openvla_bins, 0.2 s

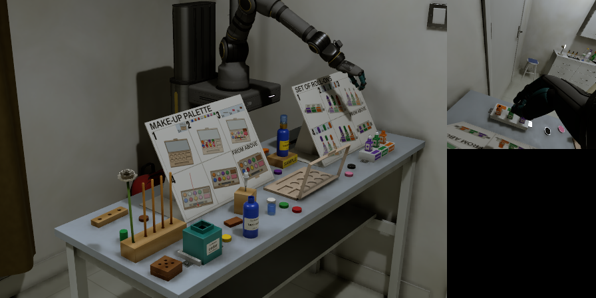R 491 -230 2060, 40 68 62, 66 26 -71, 5, tips 13 29 104, 18 45 105, 3 48 105. Base. Camera 739, 0 -94 -34

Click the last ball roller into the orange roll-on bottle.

148 159 142 109 85 124 0 129 129 128 128 128 128 128 128 128 128 128 128
